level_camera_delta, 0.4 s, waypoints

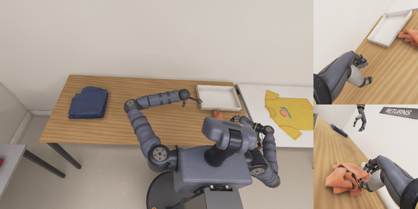R 660 1042 617, -44 84 33, -67 -55 51, 35, tips 15 21 124, 21 72 126, 4 71 125, -13 72 122, -27 74 110. L 263 910 703, 0 100 0, -40 0 -92, 39, tips 15 -20 125, 21 -74 126, 4 -74 126, -12 -75 122, -27 -77 109. Base. Camera 1152, 5 80 60, 100 -7 0

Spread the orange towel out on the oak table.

R476537519500500499499t500500500i500500500m500500500r500500500l500500500 L500500500500500500499t500500500i500500500m500500500r500500500l500500500
